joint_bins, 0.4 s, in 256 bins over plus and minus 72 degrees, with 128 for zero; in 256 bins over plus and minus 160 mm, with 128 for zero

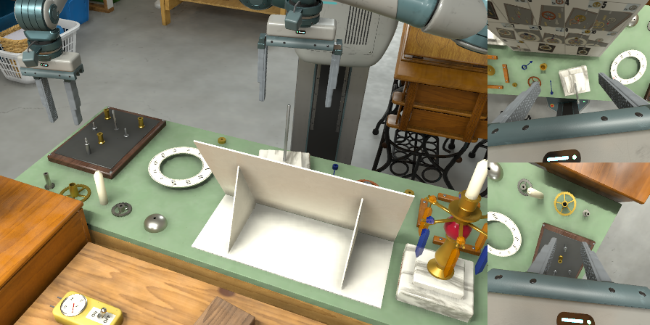R joints -29 109 16 89 107 -77 4, 502 -651 178, -1 0 -100, 0 -100 0, 53. L joints 101 3 -77 93 -78 102 -88, 513 -99 302, 0 0 -100, 0 -100 0, 128. Torso joints 662. Base. Camera 1381 -69 788, -78 -12 -61, -17 99 1

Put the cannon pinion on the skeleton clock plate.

92 138 139 103 143 144 111 55 128 128 128 128 128 128 128 255 128 128 128 128
